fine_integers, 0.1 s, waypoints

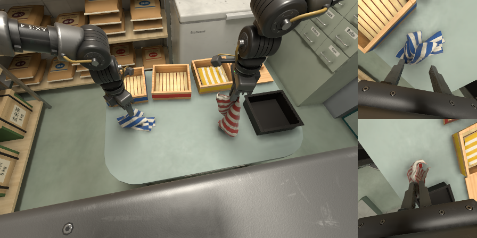R 425 -260 226, 0 0 -100, 98 -22 0, 9. L 508 132 127, 0 0 -100, -79 -61 0, 56. Camera 115 -12 683, 48 -9 -87, -18 -98 0
42520,-26011,22593,24485,19622,-21,936,50795,13182,12711,-28178,13887,-59,5646

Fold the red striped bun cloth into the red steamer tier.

42286,-22838,19301,24253,19903,-47,509,50251,13967,12806,-28179,13894,-41,5346
